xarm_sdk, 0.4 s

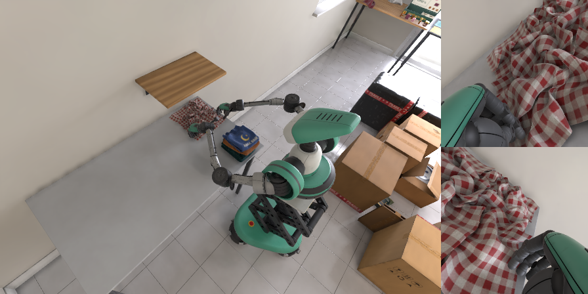R 710 -107 18, 10 1 -100, 100 1 10, 34, tips 15 22 124, 21 72 125, 4 71 125, -12 71 122, -28 73 109. L 705 151 14, 2 -1 -100, -100 -1 -2, 0, tips 12 -61 115, 19 -46 122, 3 -51 124, -12 -48 121, -28 -50 109. Base. Camera 22 849 1225, 33 -49 -80, -73 -67 11
right.set_servo_cartesian([710.1, -107.0, 17.6, 174.4, -0.3, 90.8])
right.set_gripper_position(304)
right.move_thumb(14.9, 22.3, 124.3)
right.move_index(21.0, 71.7, 125.3)
right.move_middle(4.0, 71.4, 125.4)
right.move_ring(-12.4, 70.8, 121.6)
right.move_little(-28.1, 73.1, 109.2)
left.set_servo_cartesian([705.4, 150.9, 13.5, -178.8, -0.3, -89.4])
left.set_gripper_position(0)
left.move_thumb(12.0, -61.5, 115.1)
left.move_index(19.2, -46.0, 122.1)
left.move_middle(2.7, -50.6, 123.8)
left.move_ring(-12.4, -48.0, 121.5)
left.move_little(-27.5, -50.2, 109.3)
base.move(0.0, 0.0, 0.0)

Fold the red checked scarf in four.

right.set_servo_cartesian([710.2, -106.8, 12.4, 174.4, -0.2, 90.9])
right.set_gripper_position(136)
right.move_thumb(15.5, 32.0, 122.8)
right.move_index(21.0, 66.0, 124.5)
right.move_middle(4.0, 68.0, 124.6)
right.move_ring(-12.4, 67.3, 121.6)
right.move_little(-27.3, 69.3, 109.2)
left.set_servo_cartesian([706.2, 150.9, 12.2, -178.9, -0.4, -89.4])
left.move_thumb(18.8, -71.3, 108.6)
left.move_index(19.7, -36.0, 117.1)
left.move_middle(4.7, -44.4, 120.6)
left.move_little(-27.4, -50.7, 109.3)
base.move(-0.1, 0.0, 0.0)
